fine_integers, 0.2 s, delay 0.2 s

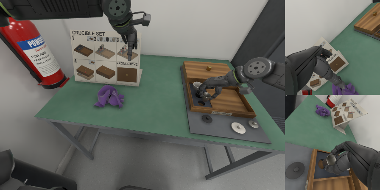R 544 -228 90, 0 0 -100, 49 87 0, 26, tips 13 19 104, 20 58 105, 6 58 106, -9 36 47, -18 35 43. L 557 117 270, 0 0 -100, -100 0 0, 81, tips 13 10 103, 18 -89 104, 3 -90 105, -11 -90 102, -24 -88 86. Base. Camera 134 12 474, 69 11 -72, 15 -99 0
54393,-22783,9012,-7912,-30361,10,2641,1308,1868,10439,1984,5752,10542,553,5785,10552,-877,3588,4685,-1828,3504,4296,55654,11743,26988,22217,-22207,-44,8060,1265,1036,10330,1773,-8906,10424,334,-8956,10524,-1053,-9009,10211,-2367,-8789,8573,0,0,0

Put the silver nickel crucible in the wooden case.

54740,-22367,6985,-7948,-30402,-70,1145,1469,3637,10016,1838,4848,10321,535,4806,10229,-895,3610,4656,-1773,3423,4371,55623,11693,27006,22217,-22208,-25,8060,1265,1036,10330,1773,-8906,10424,334,-8956,10524,-1053,-9009,10211,-2367,-8789,8573,1,-20,5
